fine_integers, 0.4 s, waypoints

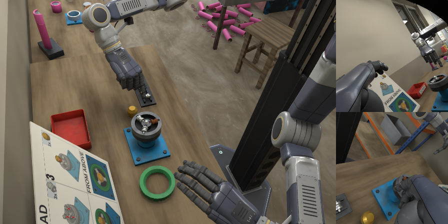R 439 -141 142, 0 0 -100, -52 86 1, 70, tips 15 -12 123, 16 102 125, 6 43 75, -10 40 66, -21 39 60. L 387 281 206, 32 -69 -65, -44 51 -74, 96, tips 15 26 114, 21 -121 115, 4 -121 116, -13 -121 112, -29 -118 92. Base. Camera 578 496 761, -26 -61 -75, -94 33 6
43922,-14114,14245,8398,-30247,-71,6994,1522,-1230,12289,1553,10202,12492,578,4325,7498,-987,4029,6604,-2148,3904,5973,38749,28050,20565,-8434,26362,-12541,9600,1492,2612,11446,2111,-12081,11505,412,-12108,11619,-1275,-12118,11232,-2864,-11755,9175,0,0,0

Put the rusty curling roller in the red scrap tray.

42667,-9035,15447,5343,-30916,-71,4578,1527,778,12407,1552,8679,12528,581,4358,7560,-988,4033,6620,-2141,3943,5917,38708,28119,20528,-8436,26359,-12551,9600,1521,2631,11441,2159,-12111,11462,414,-12116,11616,-1279,-12131,11227,-2862,-11804,9217,-20,-7,-1
